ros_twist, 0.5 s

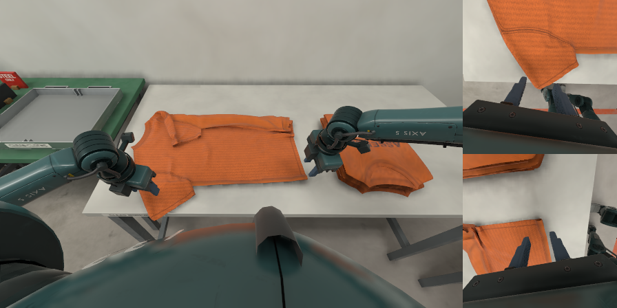R 499 -169 895, 17 3 -99, -95 -26 -17, 39. L 327 298 907, 18 -1 -98, -2 -100 0, 53. Base. Head 10 50. Camera 105 13 1379, 63 11 -77, 17 -98 0

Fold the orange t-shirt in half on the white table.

right_twist: {linear: {x: 0.002, y: 0.008, z: -0.024}, angular: {x: 0.00, y: 0.15, z: -0.08}}
right_gripper: {position: 0.039}
left_twist: {linear: {x: -0.036, y: -0.016, z: -0.020}, angular: {x: 0.00, y: 0.14, z: 0.05}}
left_gripper: {position: 0.056}
cmd_vel: {linear: {x: 0.000, y: 0.000}, angular: {z: 0.000}}
head: {pan: 0.00, tilt: 0.00}
